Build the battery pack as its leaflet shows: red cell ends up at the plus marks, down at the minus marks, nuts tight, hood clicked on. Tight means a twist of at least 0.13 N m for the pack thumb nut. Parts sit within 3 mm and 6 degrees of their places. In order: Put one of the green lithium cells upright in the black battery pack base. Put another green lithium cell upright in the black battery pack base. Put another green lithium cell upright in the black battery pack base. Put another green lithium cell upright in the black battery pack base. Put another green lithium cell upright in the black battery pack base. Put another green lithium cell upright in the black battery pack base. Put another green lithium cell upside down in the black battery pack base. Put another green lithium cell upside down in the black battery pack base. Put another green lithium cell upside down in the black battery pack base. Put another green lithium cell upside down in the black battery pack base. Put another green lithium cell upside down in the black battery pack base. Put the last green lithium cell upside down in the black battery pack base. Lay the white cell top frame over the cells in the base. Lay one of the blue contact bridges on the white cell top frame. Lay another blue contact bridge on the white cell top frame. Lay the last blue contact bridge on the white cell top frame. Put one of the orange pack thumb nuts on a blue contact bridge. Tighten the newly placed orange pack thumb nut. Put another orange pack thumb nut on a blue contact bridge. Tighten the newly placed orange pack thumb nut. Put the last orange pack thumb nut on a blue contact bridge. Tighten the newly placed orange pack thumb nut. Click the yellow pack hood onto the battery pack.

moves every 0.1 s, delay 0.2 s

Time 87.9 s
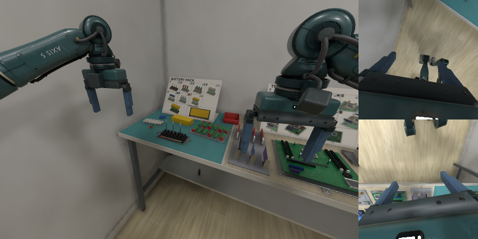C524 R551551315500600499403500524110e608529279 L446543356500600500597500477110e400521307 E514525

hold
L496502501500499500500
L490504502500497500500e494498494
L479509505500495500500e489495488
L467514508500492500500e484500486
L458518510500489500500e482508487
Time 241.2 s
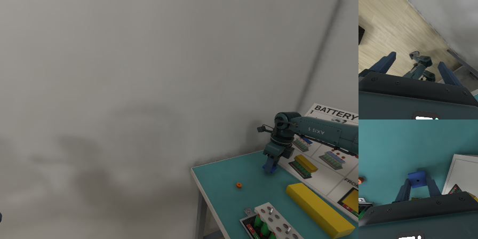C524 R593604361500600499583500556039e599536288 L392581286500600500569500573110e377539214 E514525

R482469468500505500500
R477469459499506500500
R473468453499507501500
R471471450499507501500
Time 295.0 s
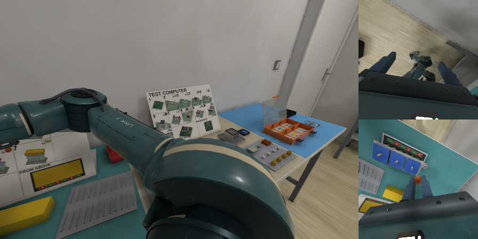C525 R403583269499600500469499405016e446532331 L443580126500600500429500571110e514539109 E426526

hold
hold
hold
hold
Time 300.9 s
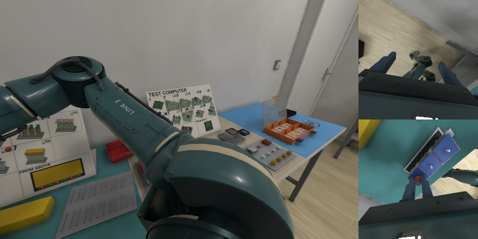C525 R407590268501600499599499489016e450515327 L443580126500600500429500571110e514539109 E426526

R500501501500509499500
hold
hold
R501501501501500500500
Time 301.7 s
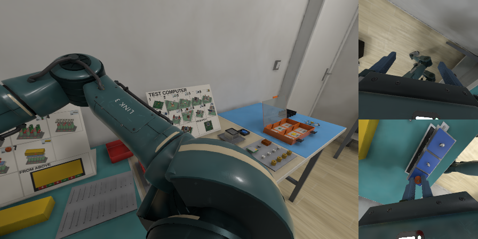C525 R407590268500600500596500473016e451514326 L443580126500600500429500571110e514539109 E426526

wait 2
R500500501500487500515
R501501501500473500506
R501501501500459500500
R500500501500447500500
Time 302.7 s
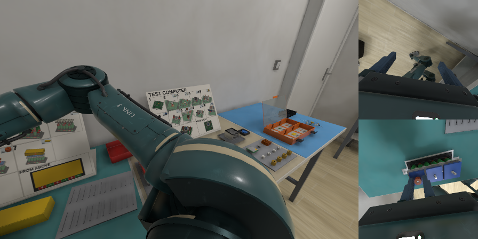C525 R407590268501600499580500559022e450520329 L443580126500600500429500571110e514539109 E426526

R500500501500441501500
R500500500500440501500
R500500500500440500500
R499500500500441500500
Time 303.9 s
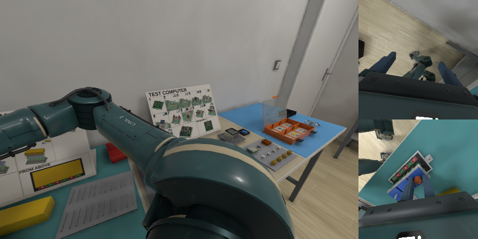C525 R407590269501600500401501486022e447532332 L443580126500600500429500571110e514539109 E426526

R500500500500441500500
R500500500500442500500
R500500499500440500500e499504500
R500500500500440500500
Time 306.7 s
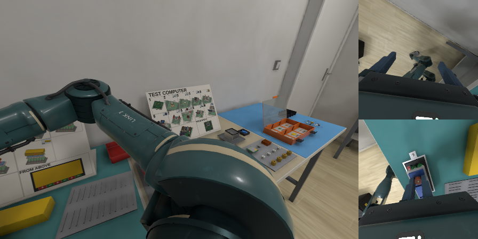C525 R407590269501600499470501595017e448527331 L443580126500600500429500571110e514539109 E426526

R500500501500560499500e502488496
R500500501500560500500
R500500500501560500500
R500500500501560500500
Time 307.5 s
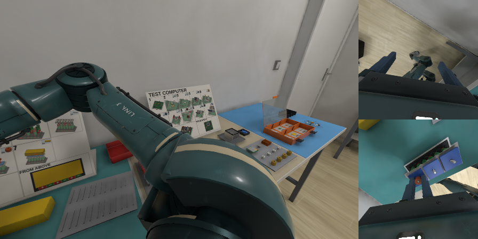C525 R407590269500600499600500509017e450518328 L443580126500600500429500571110e514539109 E426526

R500500501500519500500
hold
hold
R500500501501487500514
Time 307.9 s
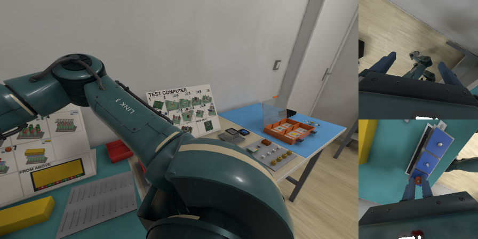C525 R407590269500600499594499467017e451514326 L443580126500600500429500571110e514539109 E426526

R500500501501473500506
R499500500500458500500
R500500500500446500500
R500500500500441500500
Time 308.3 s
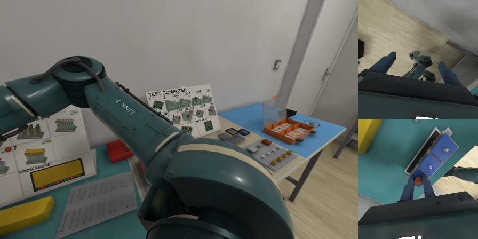C525 R407590269500600500600500492023e450515327 L443580126500600500429500571110e514539109 E426526

R500500500500440500500
R500500500500440500500
R500500500500440500500
R500501500500440500500e498508502
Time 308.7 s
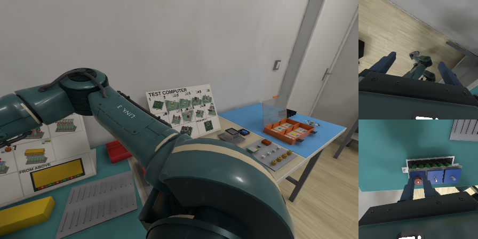C525 R407590269501600500570500571023e449521329 L443580126500600500429500571110e514539109 E426526

R500500500500441500500
R500500499500440500500
R500500499500440500500
R500500500500440500500
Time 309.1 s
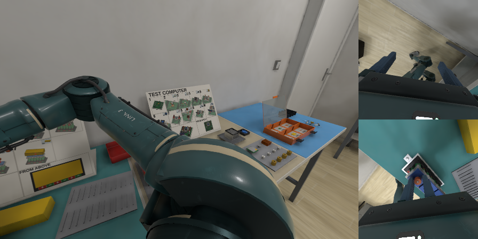C525 R407590269501600500488500599023e448525330 L443580126500600500429500571110e514539109 E426526

R500500500500441500500
R500500500500441500500e499506501
R500500500499440500500
R500500500499440500500
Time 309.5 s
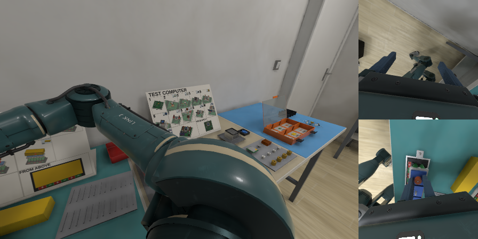C525 R407590268501600500410500544023e447530331 L443580126500600500429500571110e514539109 E426526

R500501501500440500500
R500500500500440500500e499504500
R500500500500441500500
R500500500500440500500
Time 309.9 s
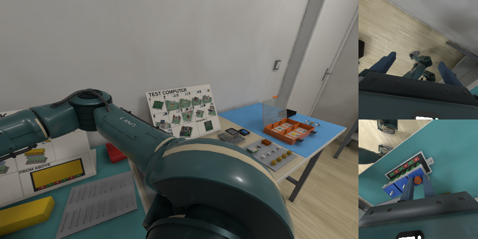C525 R407590269501600500409501458023e447533332 L443580126500600500429500571110e514539109 E426526

R500500500500440500500
R500500500500440500500
R500500500500440500500e500503501
R500500500500440500500
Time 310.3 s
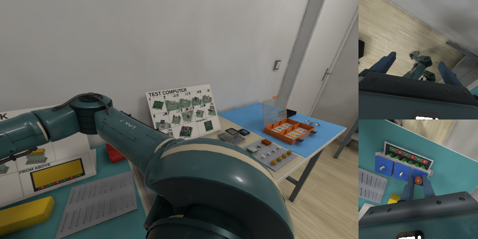C525 R407590269501600500476500403023e447536332 L443580126500600500429500571110e514539109 E426526

R500500500500442500500
R500500500500452500500
R500500500500467500490
R500500500500494500500
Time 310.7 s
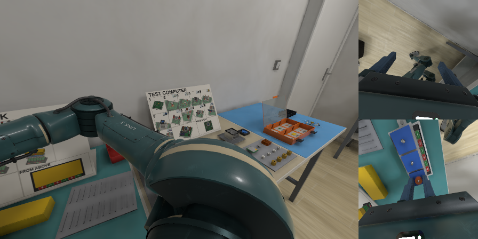C525 R407590269501600500548499412023e446537332 L443580126500600500429500571110e514539109 E426526

R500500500500520500500
R500500500500540500500
R499500500500553500500e501494500
R499500500500559500500
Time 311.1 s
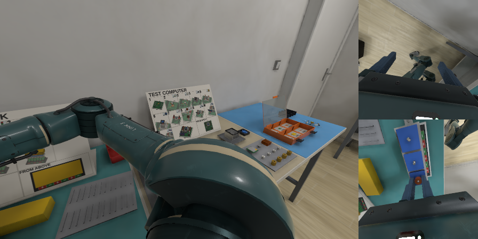C525 R407590269501600500537499407017e446538332 L443580126500600500429500571110e514539109 E426526

R499500501500560500494
R499500501500561500500e501492499
R499500501500560500500
R499500501501560500500
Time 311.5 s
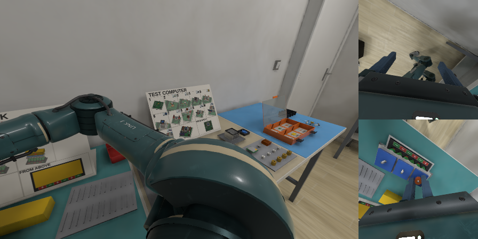C525 R407590268501600499462500408017e447536332 L443580126500600500429500571110e514539109 E426526

R499500501501560500500
R499500501501561500500
R499500501501561500500e502492500
R499500501500560500500
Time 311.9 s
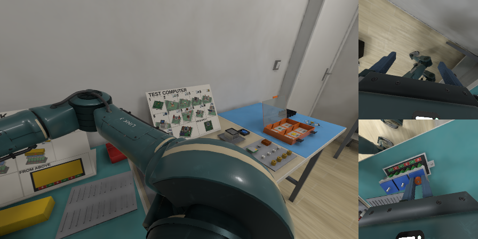C525 R407590268501600499404501471017e447533332 L443580126500600500429500571110e514539109 E426526

R500500501500560500500
R500500501501560500500e502490499
R500500501501560500500
R500500501500560500500
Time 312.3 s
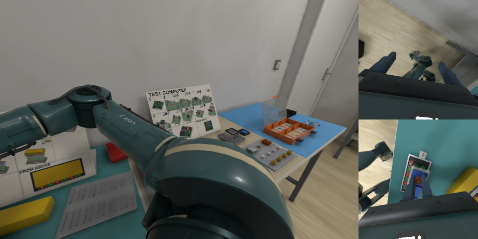C525 R407590268501600500424501565017e448529331 L443580126500600500429500571110e514539109 E426526

R500500501500560500500
R500500501500560500500e502489497
R500500501500560499500
R500500501500561499500
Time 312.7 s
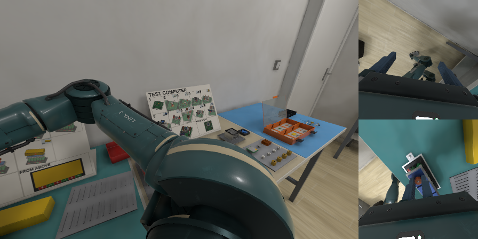C525 R407590268500600500503500600017e448525330 L443580126500600500429500571110e514539109 E426526

R500501501501560500500
R500501500501560500500e502487495
R500500501500560500500
R500500501500560500500
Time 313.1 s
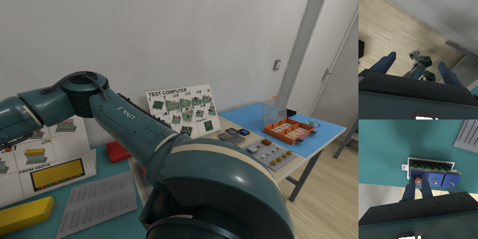C525 R407590268500600500573500568017e449523330 L443580126500600500429500571110e514539109 E426526

R500501501500558499500
R500501500500548499500
R500500500500534500500
R500500500500518500500
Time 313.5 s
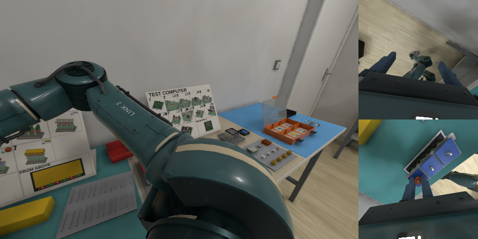C525 R407590269501600499599499489017e450518328 L443580126500600500429500571110e514539109 E426526

hold
R499500501500501500500
hold
R499500501500498500515
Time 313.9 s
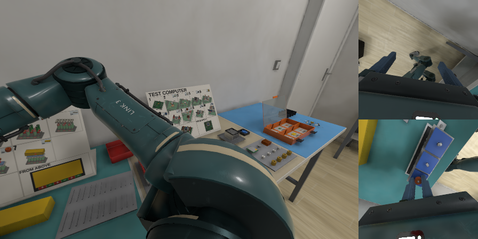C525 R407590268500600499594499466017e450516327 L443580126500600500429500571110e514539109 E426526

R500501500501488500506
R500501500501474500500
R500500499500458500500e499506503
R500500500500447500500
R500500500500441500500
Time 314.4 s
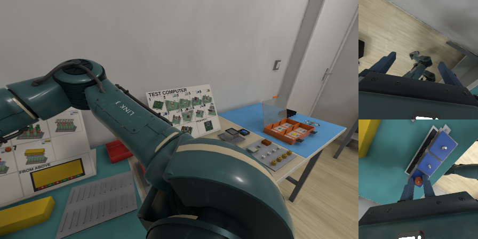C525 R407590269501600500600499492023e450518328 L443580126500600500429500571110e514539109 E426526

R500500500500440500500
R500500500500440500500
R500500500500440500500
R500500500500440500500e499508503
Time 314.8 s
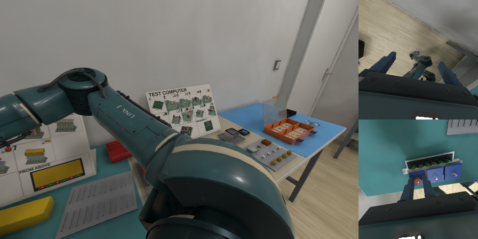C525 R407590269501600500578499563023e449521329 L443580126500600500429500571110e514539109 E426526

R500500500500440500500
R500500500500440500500
R500500500500440500500
R500500500500440500500
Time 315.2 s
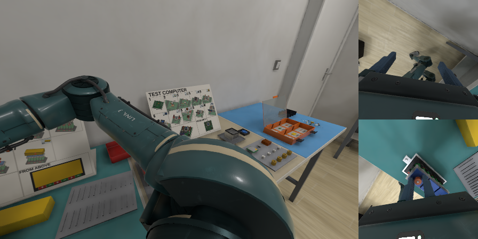C525 R407590269501600500500500600023e448525330 L443580126500600500429500571110e514539109 E426526

R500500500499440500500e499505501
R500500500500440500500
R500500500500440500500
R500500500500440500500
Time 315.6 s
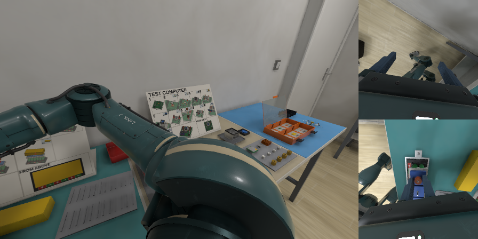C525 R407590269501600500422501562023e448529331 L443580126500600500429500571110e514539109 E426526

R500500501500440500500
R500500500500440500500
R500501500500441500500
R499500500500440500500e500503501
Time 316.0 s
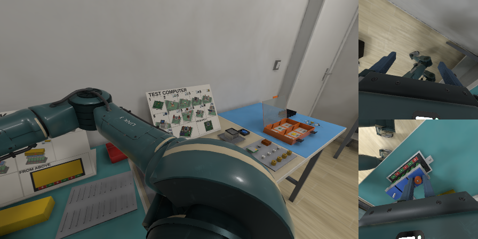C525 R407590269501600500405501467023e447534332 L443580126500600500429500571110e514539109 E426526

R500500500500440500500
R500500499500440500500
R500500500500440500500
R500500500500440500500
